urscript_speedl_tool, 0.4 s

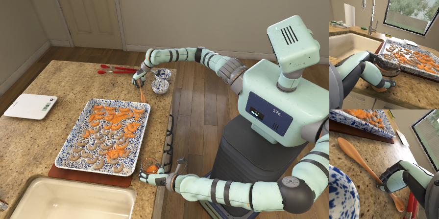R -153 794 955, 0 100 7, -96 2 -28, 5, tips 13 27 104, 17 45 105, 4 45 105. L -64 763 413, -31 50 81, 93 -1 37, 51, tips 12 -8 104, 18 -71 105, 3 -72 105. Camera 1720, -1 72 69, 100 1 0

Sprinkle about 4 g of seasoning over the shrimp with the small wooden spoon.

speedl(in_tool([0.000, 0.000, 0.007, 0.00, 0.00, 0.00]), a=5) # right
rq_move(255) # right
set_thumb([0.000, 0.000, 0.000]) # right
set_index([0.000, 0.000, 0.000]) # right
set_middle([0.000, 0.000, 0.000]) # right
speedl(in_tool([-0.003, 0.000, 0.001, 0.00, 0.00, 0.00]), a=5) # left
rq_move(141) # left
set_thumb([0.000, 0.000, 0.000]) # left
set_index([0.000, 0.000, 0.000]) # left
set_middle([0.000, 0.000, 0.000]) # left
